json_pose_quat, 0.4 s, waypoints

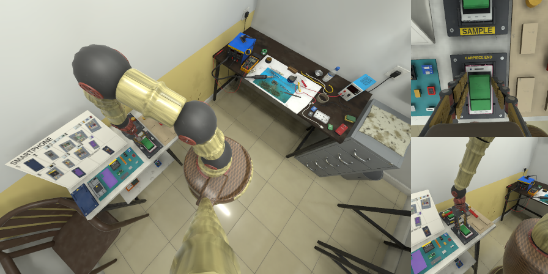R 522 73 866, -1 0 -100, -24 -97 0, 51. Camera 6 144 1736, 18 -32 -93, -87 -49 0
{"arm": {"position": [0.522, 0.073, 0.866], "rotation": [0.000, -0.993, 0.120, 0.003], "gripper": 0.051}}

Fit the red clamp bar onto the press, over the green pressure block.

{"arm": {"position": [0.523, 0.051, 0.896], "rotation": [0.000, -0.977, 0.212, 0.000], "gripper": 0.090}}
